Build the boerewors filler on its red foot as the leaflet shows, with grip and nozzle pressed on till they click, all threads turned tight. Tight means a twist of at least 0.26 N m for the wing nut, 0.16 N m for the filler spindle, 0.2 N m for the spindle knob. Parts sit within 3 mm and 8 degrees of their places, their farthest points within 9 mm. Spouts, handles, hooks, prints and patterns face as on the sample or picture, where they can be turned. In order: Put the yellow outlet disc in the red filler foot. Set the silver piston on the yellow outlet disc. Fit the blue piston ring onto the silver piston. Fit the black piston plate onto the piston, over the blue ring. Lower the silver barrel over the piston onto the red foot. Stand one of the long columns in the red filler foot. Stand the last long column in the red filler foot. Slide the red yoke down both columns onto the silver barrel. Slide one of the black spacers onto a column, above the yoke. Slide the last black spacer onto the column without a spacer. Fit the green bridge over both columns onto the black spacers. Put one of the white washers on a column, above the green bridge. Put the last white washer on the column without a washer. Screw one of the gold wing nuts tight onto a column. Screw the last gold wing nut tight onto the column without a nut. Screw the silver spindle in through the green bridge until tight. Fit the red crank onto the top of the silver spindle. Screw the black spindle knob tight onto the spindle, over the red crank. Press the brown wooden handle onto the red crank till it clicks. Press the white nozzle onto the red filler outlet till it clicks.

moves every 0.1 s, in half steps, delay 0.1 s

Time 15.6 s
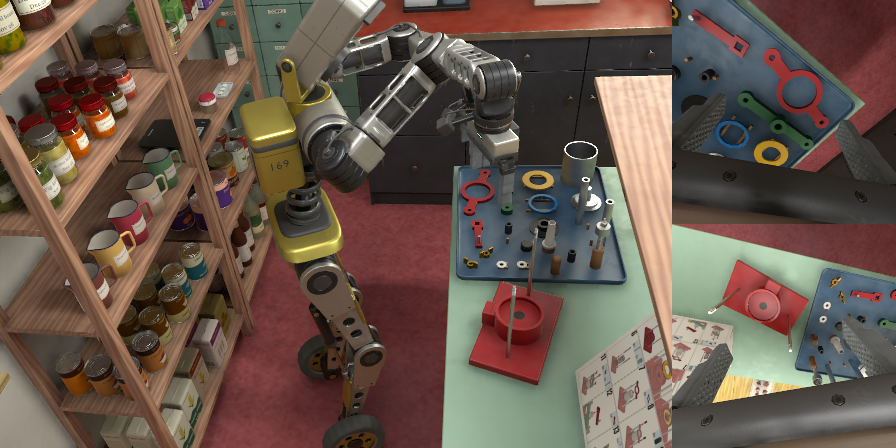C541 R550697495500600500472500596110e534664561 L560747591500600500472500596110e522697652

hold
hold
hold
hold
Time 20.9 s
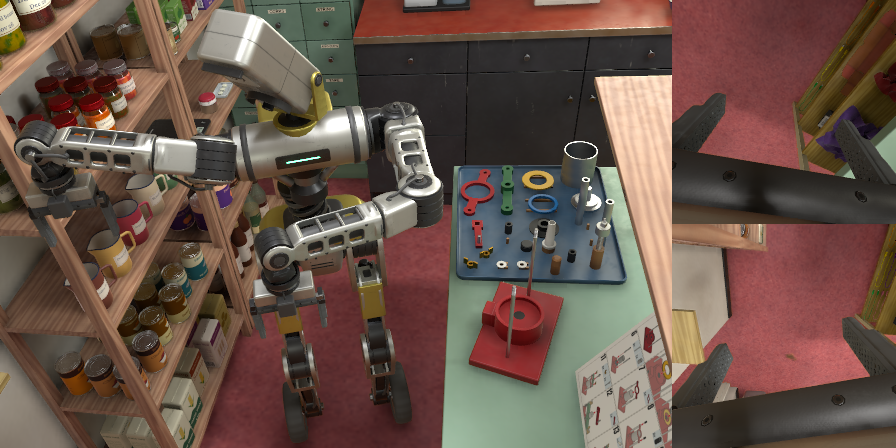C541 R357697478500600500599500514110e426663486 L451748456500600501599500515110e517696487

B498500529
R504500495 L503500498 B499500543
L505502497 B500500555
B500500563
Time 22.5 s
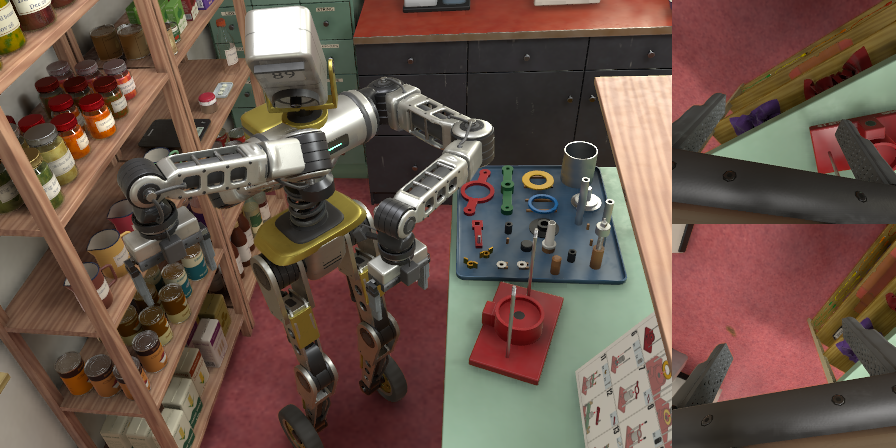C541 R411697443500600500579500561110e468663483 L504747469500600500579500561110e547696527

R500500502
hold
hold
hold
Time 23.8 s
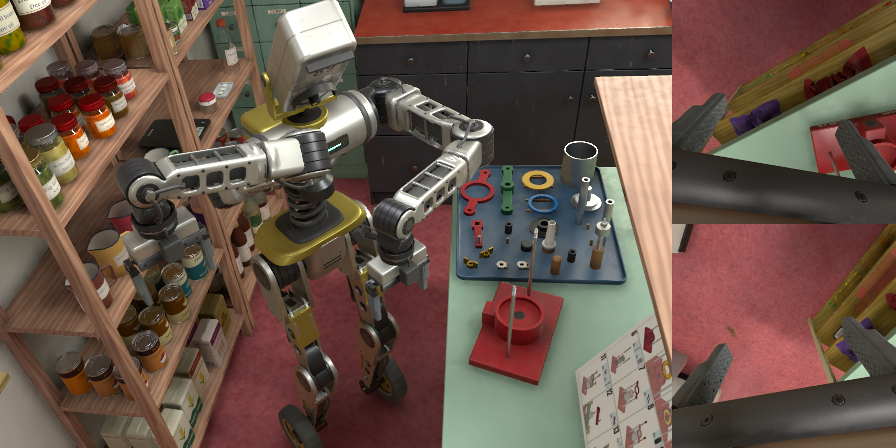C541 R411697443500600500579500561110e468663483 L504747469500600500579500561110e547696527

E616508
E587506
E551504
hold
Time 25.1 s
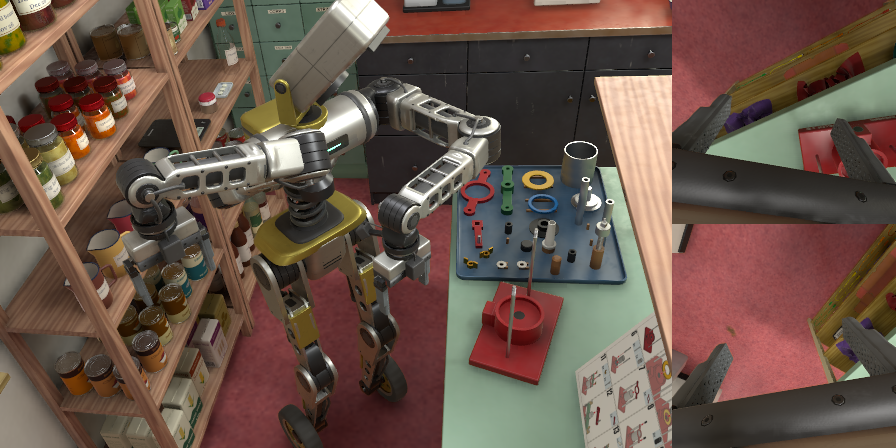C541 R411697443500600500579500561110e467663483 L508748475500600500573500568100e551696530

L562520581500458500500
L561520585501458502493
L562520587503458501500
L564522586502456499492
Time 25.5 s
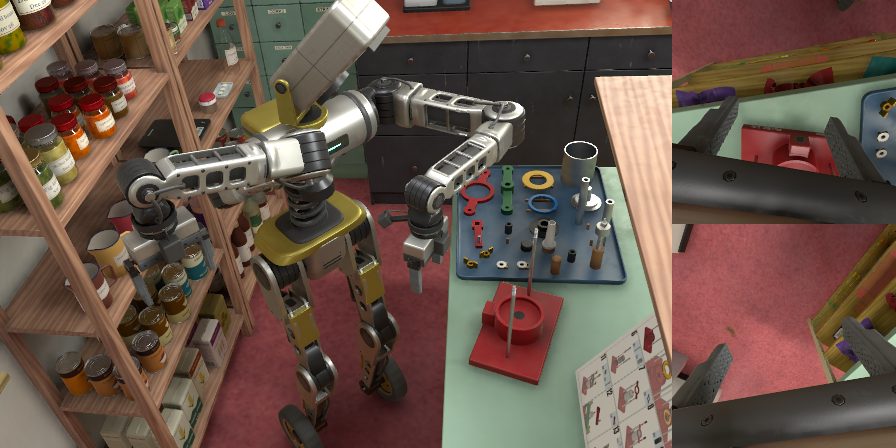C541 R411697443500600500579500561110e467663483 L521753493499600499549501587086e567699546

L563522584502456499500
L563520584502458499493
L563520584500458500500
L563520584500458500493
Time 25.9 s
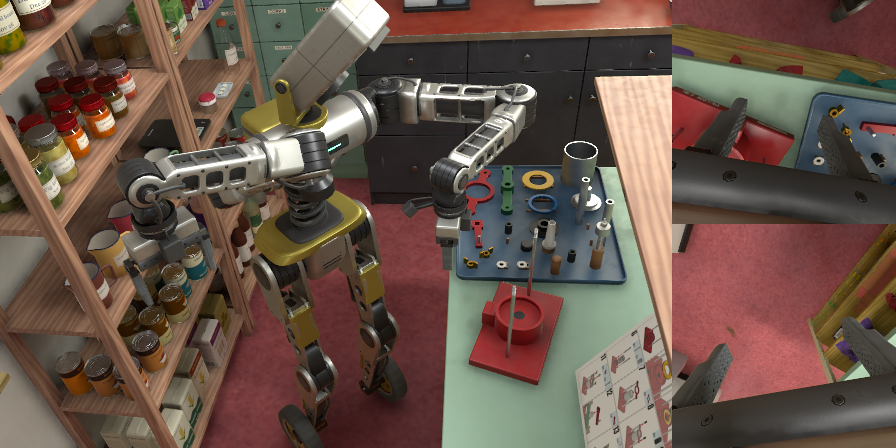C541 R411697443500600500579500561110e467663483 L536757512500600500518500598071e577701567

L561520585503458501500
L561522585502458499493e506502614
L564522586502458499500
L563520584500458500493
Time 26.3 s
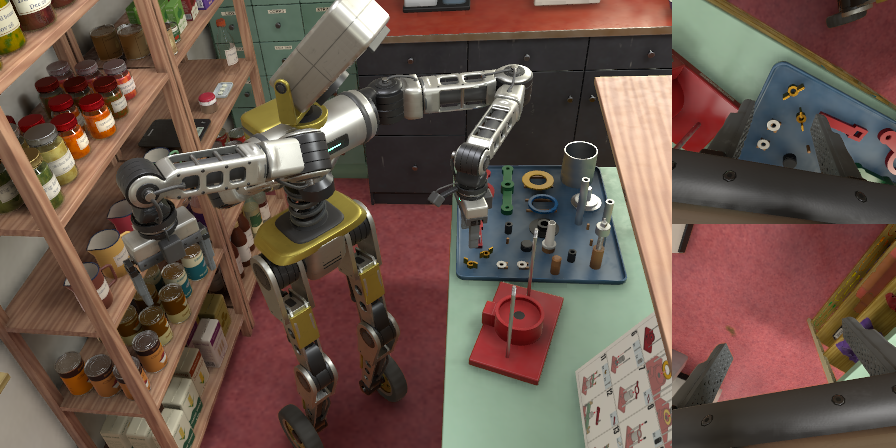C541 R411697443500600500579500561110e467663483 L549762531500600500485500599057e581703592

L563520584500458500500
L563520584502456499492
L563520584502456499500
L564520586500458500493
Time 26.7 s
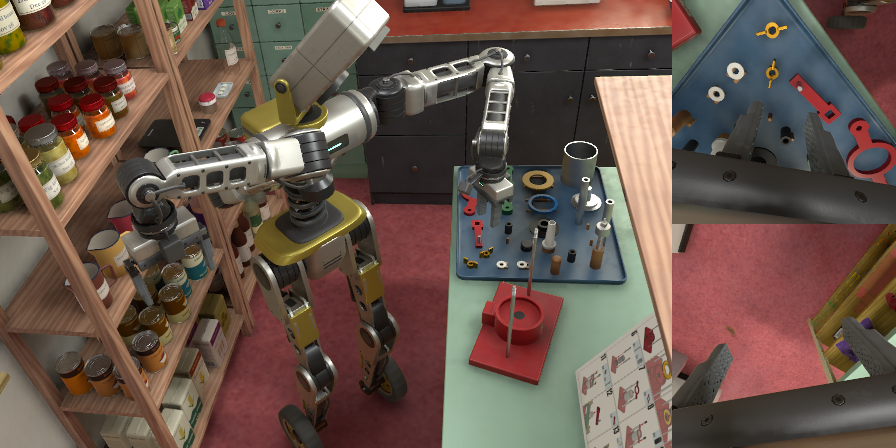C541 R411697443500600500579500561110e468663483 L563767549500600500453500589042e575704618

L564520586500458500500
L563520584500458500493
L563520584500458500500
L563520584502458499493e456498551
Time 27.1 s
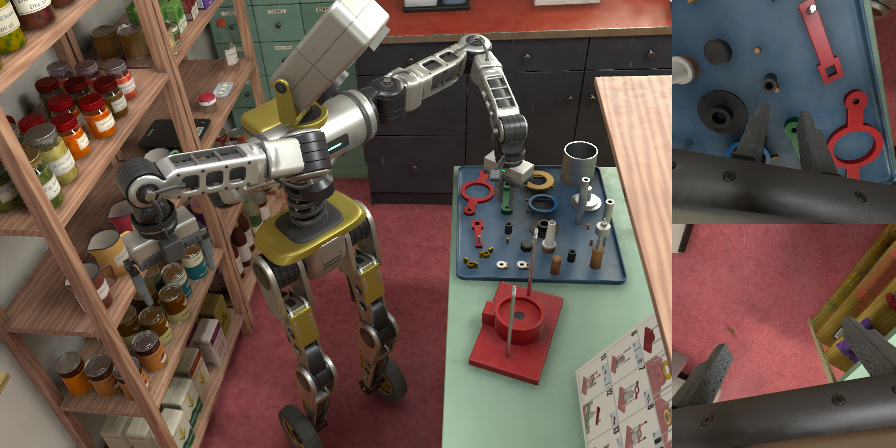C541 R411697443500600500579500561110e468663483 L577771568499600499428500569028e564703636

L563520584502458499500e463502541
L563520584500458500493e466500532
L563522584500458500500e473496524
L561522585502458499494e479498517
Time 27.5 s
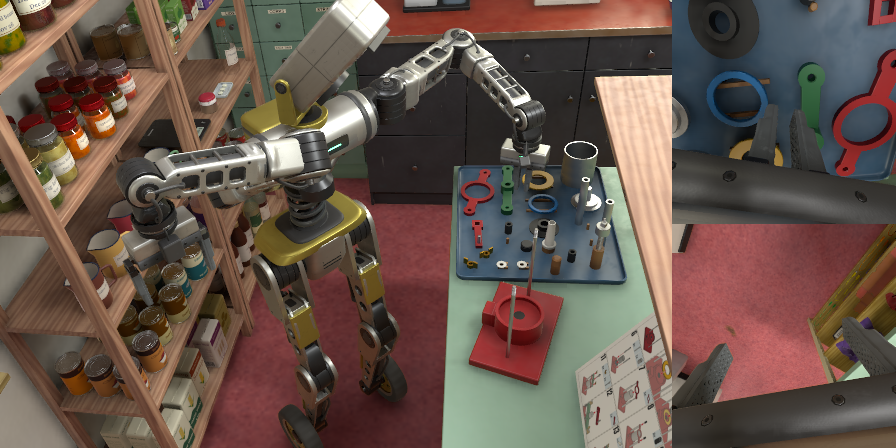C541 R411697443500600500579500561110e467663483 L591776587499600499409500542014e555703646

L562520581501458497500e486500512
L557518576500462500500e492502508
L544516560500470500500
L529516540502480499500
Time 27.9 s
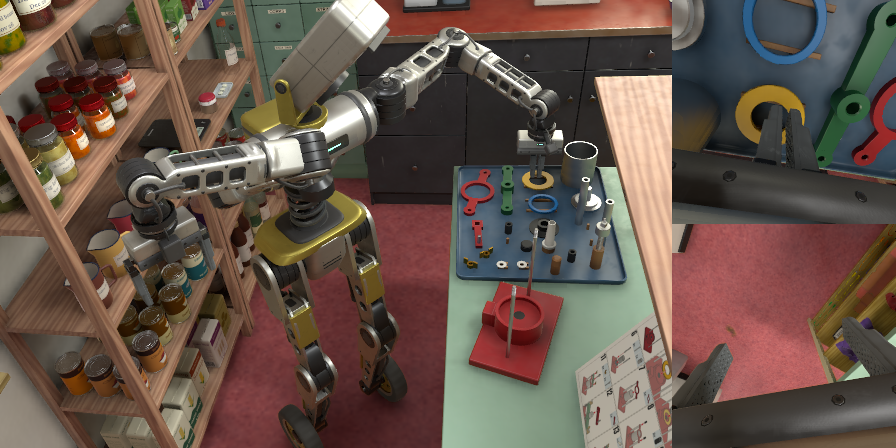C541 R411697443500600500579500561110e467663483 L604780605499600499401499513006e552703648

L515510520501490497500
L504504505499498498504
L500500500500500500504
L500500500500500500497
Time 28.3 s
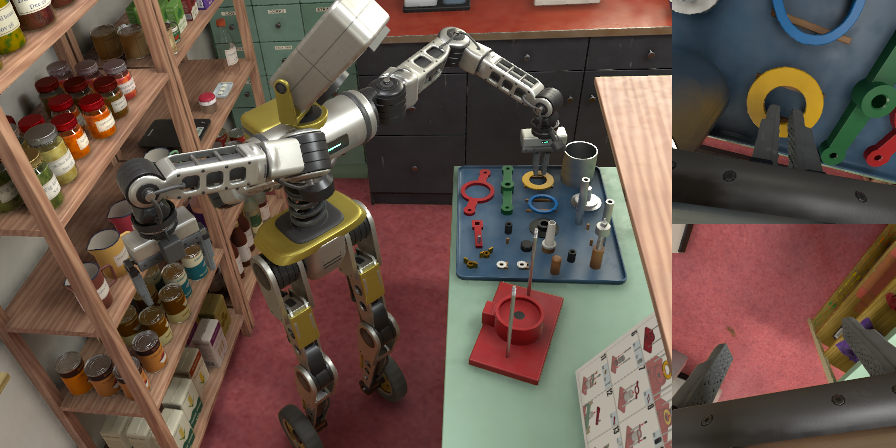C541 R411697443500600500579500561110e468663483 L607782608500600499400500506010e552702648

hold
hold
hold
L497516499503500501500
L496530500
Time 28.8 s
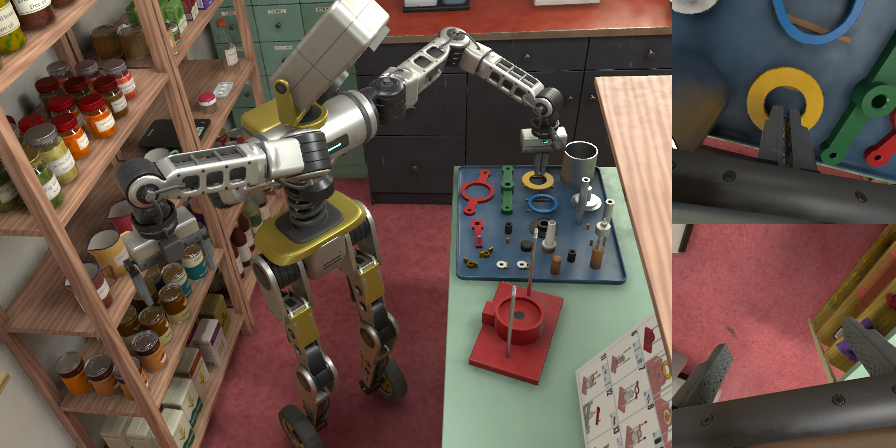C541 R411697443500600500579500561110e468663483 L607782608500600500400500506004e552702648

L500532500
L501524502500500500523
L500512500
hold
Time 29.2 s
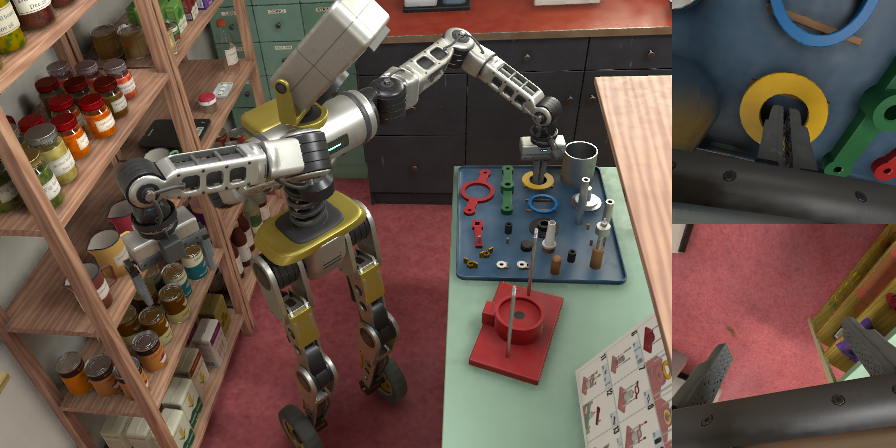C541 R411697443500600500579500561110e468663483 L607788609500600501400500506004e554703647

hold
L500500500
hold
hold
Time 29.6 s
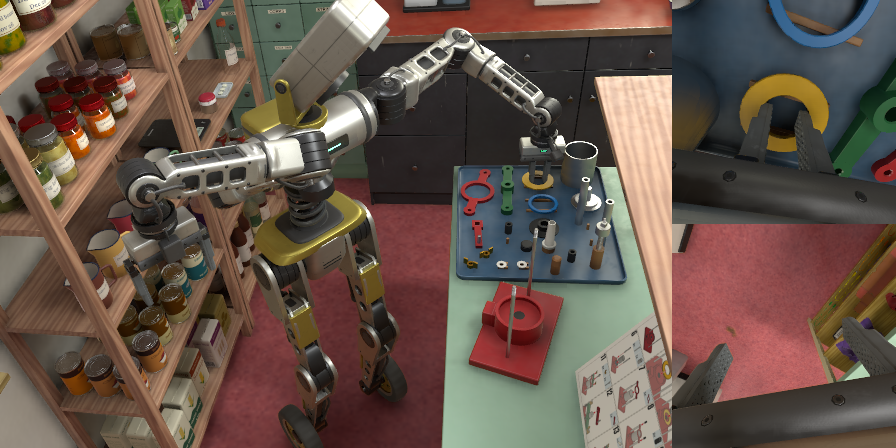C541 R411697443500600500579500561110e468663483 L607789608500600501400500506025e554703646

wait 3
L497482497
L493460488500504500500
L482448462500514500500
L469448435500524500500
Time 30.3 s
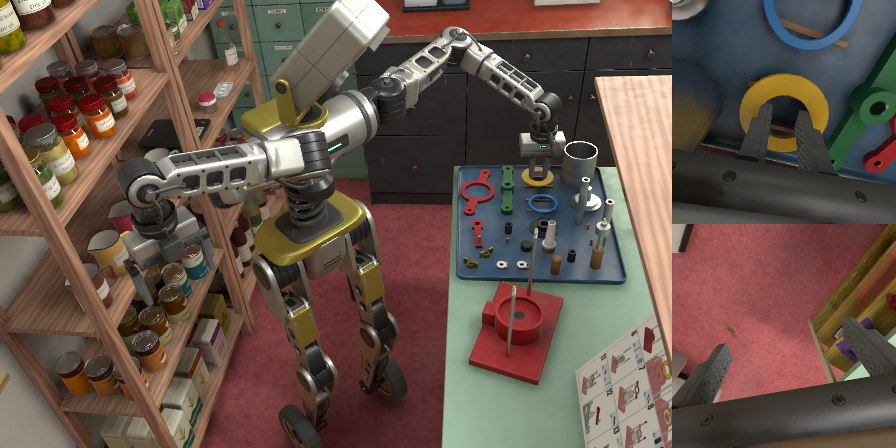C541 R411697443500600500579500561110e468663483 L606783606500600501400500509025e553702647

L461460417500536500500e512506493
L457474407500544500500e523510482
L454482404500546500500
L451486403498546501500
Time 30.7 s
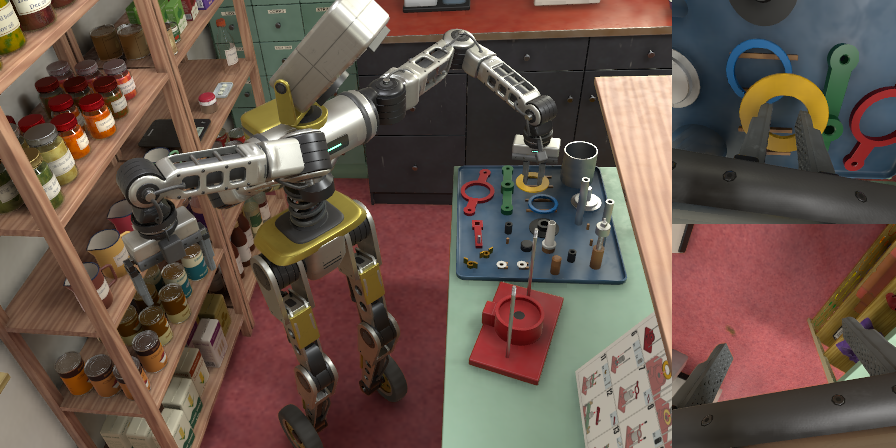C541 R411697443500600500579500561110e468663483 L597775588500600501407500537025e555703646

L452488405498546501500
L452488405500546500500
L449490404501546502500
L449490404501546502500
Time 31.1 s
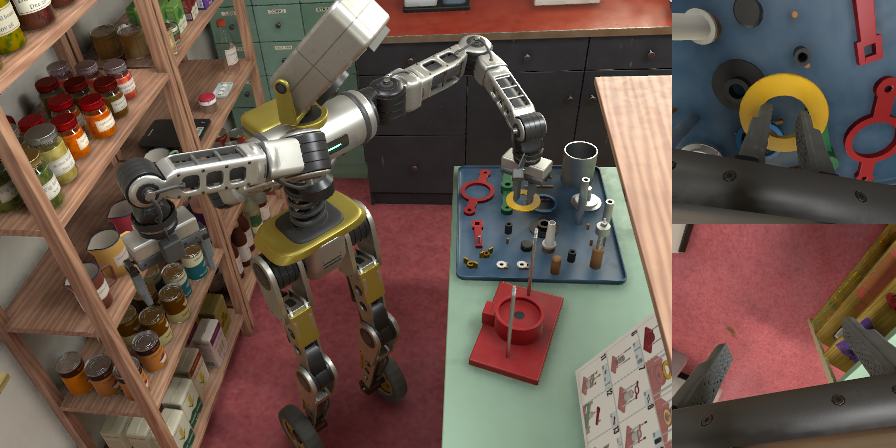C541 R411697443500600500579500561110e468663483 L586772566501600500426500567025e564704636

L451488403500546500500
L452486405498544501500
L454488404498544501500e539498410
L454488404500544500500e534494404
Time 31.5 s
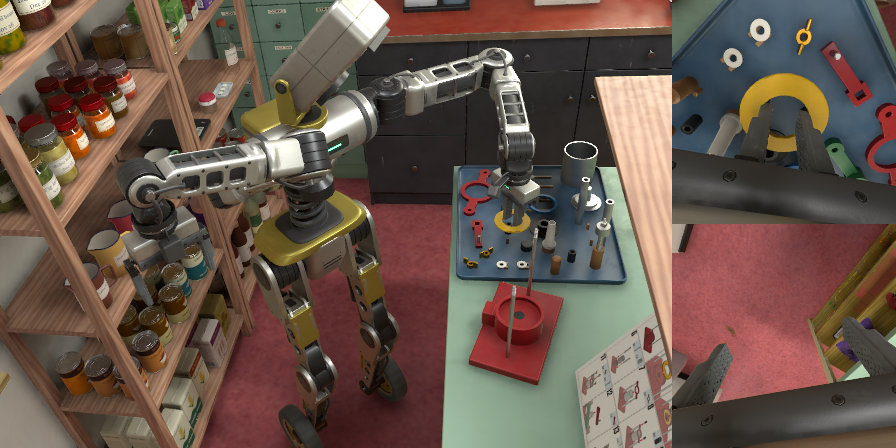C541 R411697443500600500579500561110e468663483 L575769545500600500453500588025e575705619

L453488403500544500500e527494398
L453490403500542500500
L453488403498542501500
L456488404498540501500
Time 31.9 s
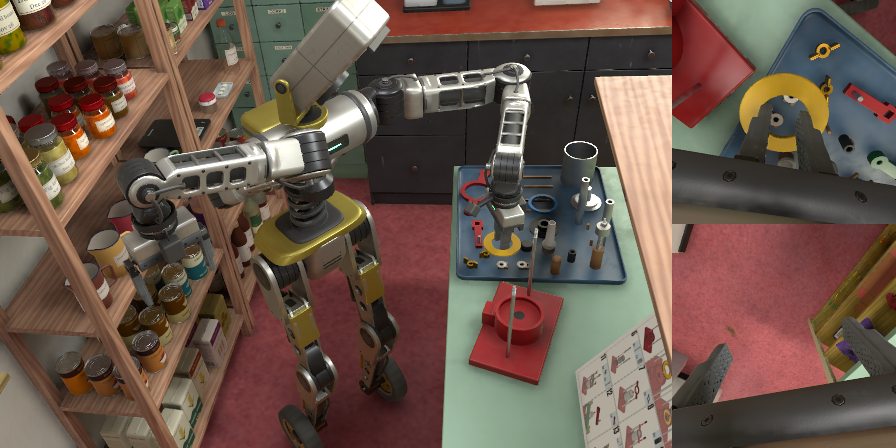C541 R411697443500600500579500561110e468663483 L565767523500600501485499599025e581704596

L465488400500540500500
L474488396500540500500
L489490394498540501500
L507492397497538499500
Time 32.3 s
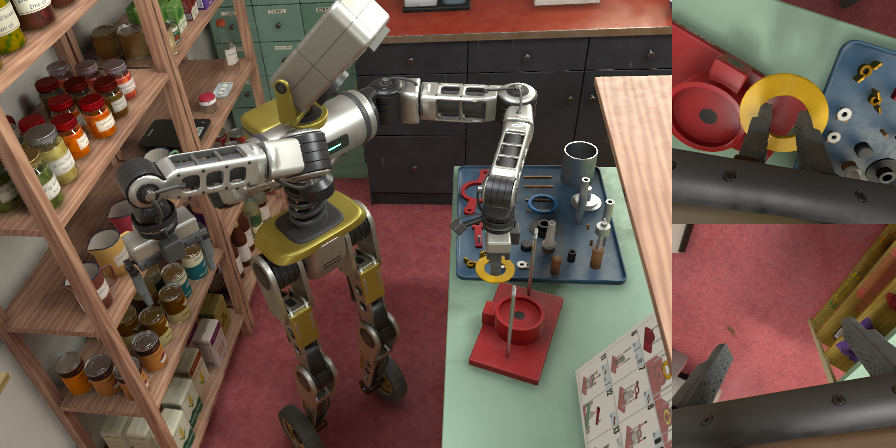C541 R411697443500600500579500561110e468663483 L557764501500600501516499599025e579704572

L531498407499536498500
L546504423500534500500
L544516449498522501500
L533526475497510499500
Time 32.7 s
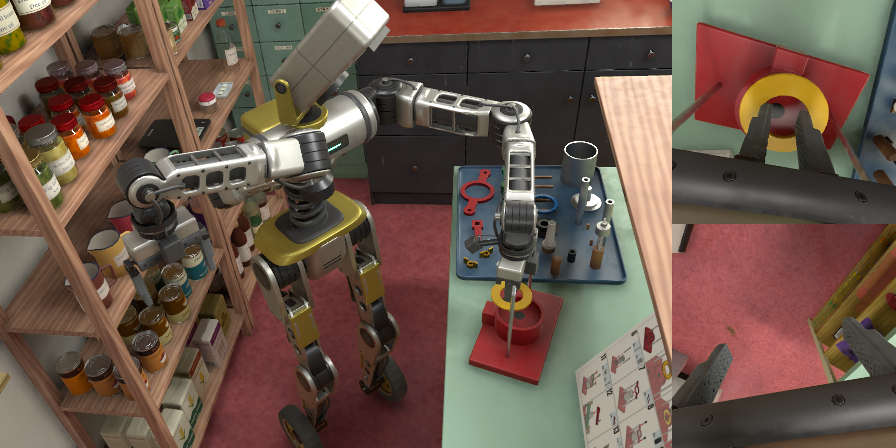C541 R411697443500600500579500561110e468663483 L564764482500600501541499591025e572705554

L518520492499504498500
hold
hold
hold
L503512501
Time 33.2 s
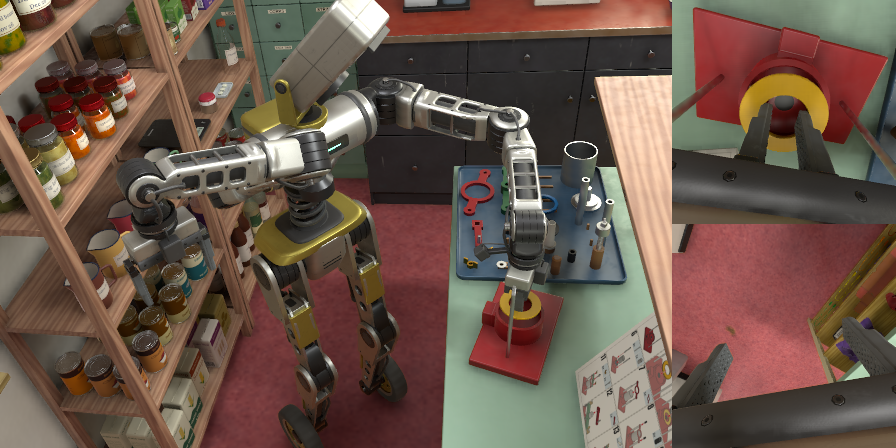C541 R411697443500600500579500561110e468663483 L567768480500600500544499590025e571707552

L503524501
L500528500
L500524500
L500518500497500499500
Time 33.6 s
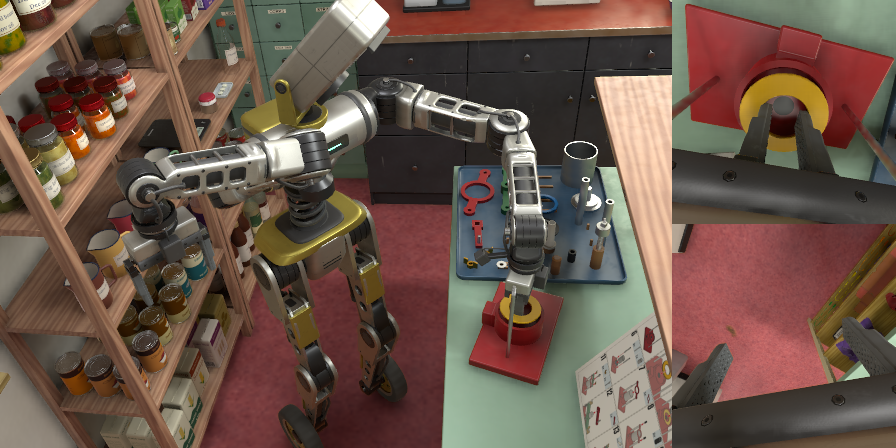C541 R411697443500600500579500561110e468663483 L567772480500600500544500590025e571708552

L500516500
L501516502500500500500
L500514500
hold
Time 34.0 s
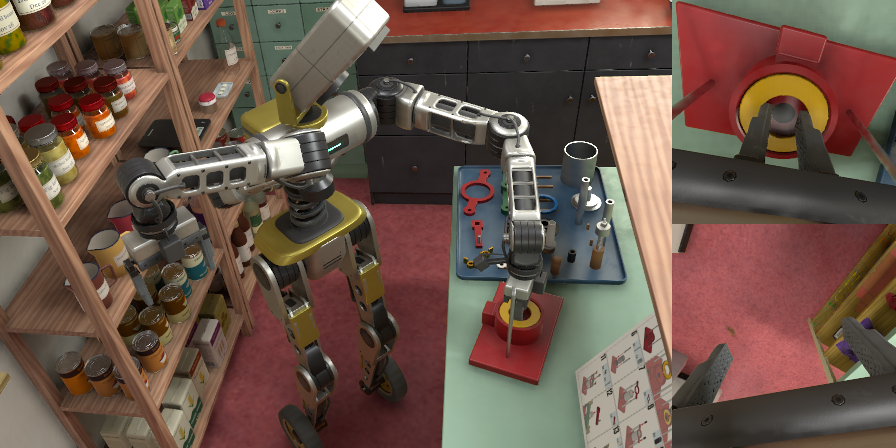C541 R411697443500600500579500561110e468663483 L567776480501600499544500590025e570710552

hold
L500502500500500500490
hold
hold
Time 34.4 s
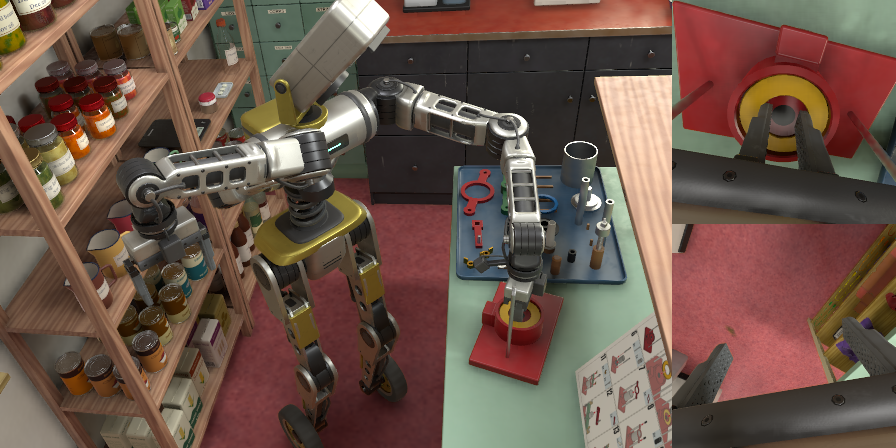C541 R411697443500600500579500561110e468663483 L567776480501600500544500590019e570711552

hold
hold
hold
L500480500
L500454500
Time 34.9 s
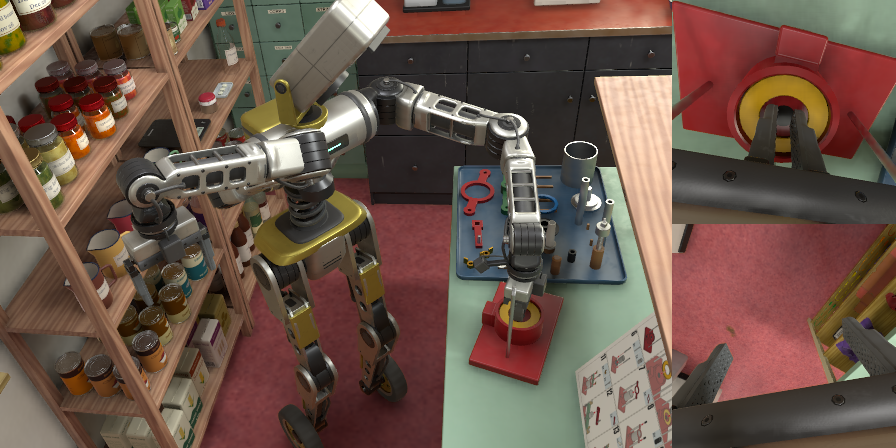C541 R411697443500600500579500561110e468663483 L567776480501600500544500590014e570711552

L502424499
L500404500
L500392500
L500390500
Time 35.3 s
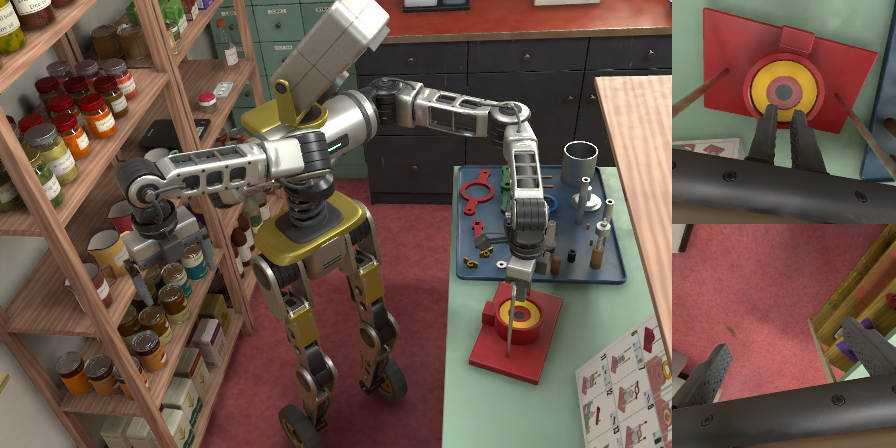C541 R411697443500600500579500561110e468663483 L567758480501600499544500590014e571704552

L502392506e496440500
L506396515500498500500e498442512
L517408536498496496500e509454533
L527426560500494494503e520470552
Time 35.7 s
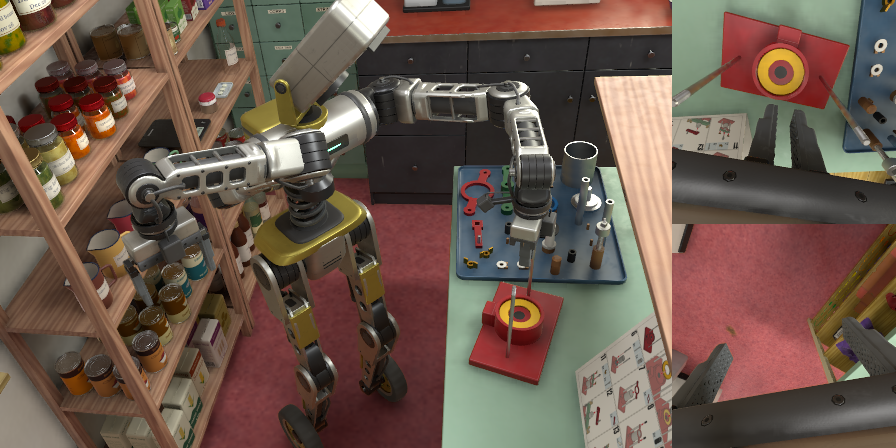C541 R411697443500600500579500561110e468663483 L568735483501600499543500590014e571691554

L539460583500492494500
L544492595499490492504
L545512598499490492500
L545522598499490492500
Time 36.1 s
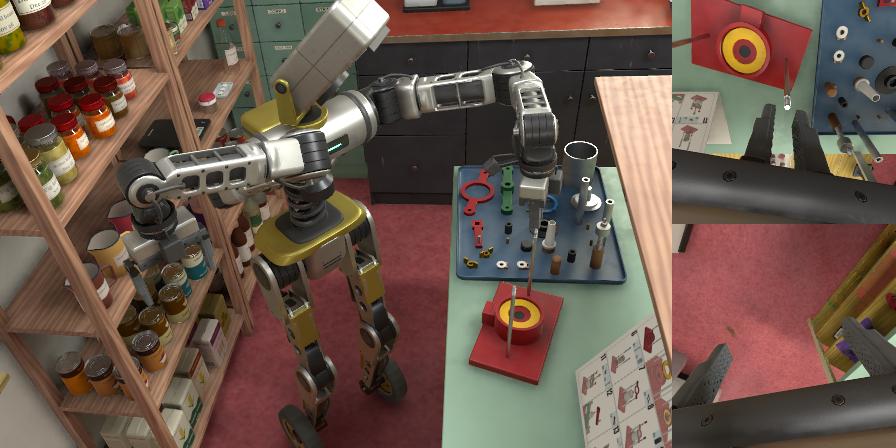C541 R411697443500600500579500561110e467663483 L577728501508600498537499593018e577688570

L545526598499490492500
L545526598499490492504
L544526596499490492500
L544524596499490492500
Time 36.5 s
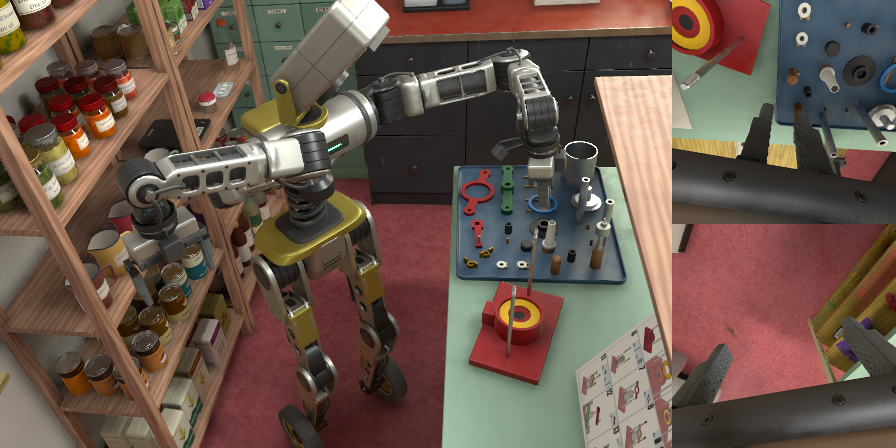C541 R411697443500600500579500561110e467663483 L587733523514599497530499596022e580693593

L544524596499490492500
L545524598499490492503
L545524598501490491500
L545524598501490491500
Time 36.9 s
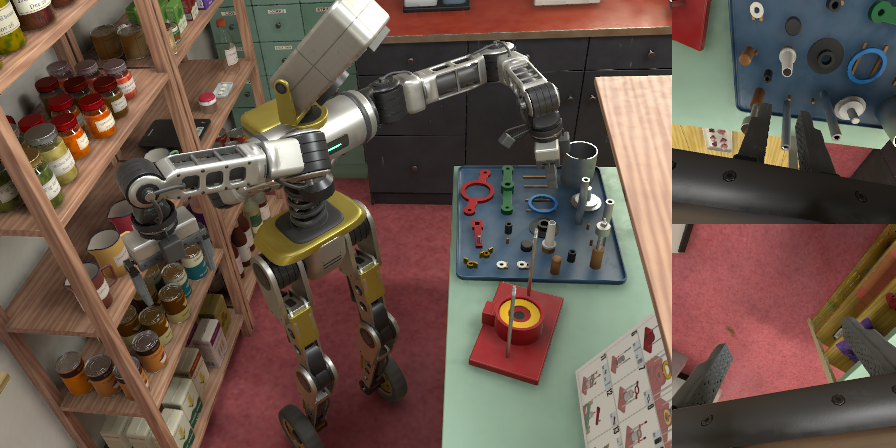C541 R411697443500600500579500561110e467663483 L597739545521598497522498598025e576698614

L546526596499490492500
L547530593499490492504
L553540586499490492500
L561550574497490493500
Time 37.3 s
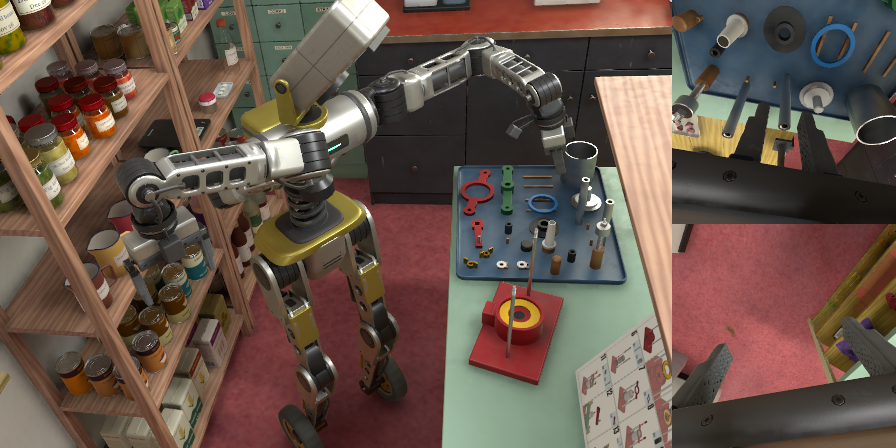C541 R411697443500600500579500561110e467663483 L607745566527596498514498599029e568702632

L568560559498492494500
L570568544500494494500
L571574531500494494500
L569574521498494494500
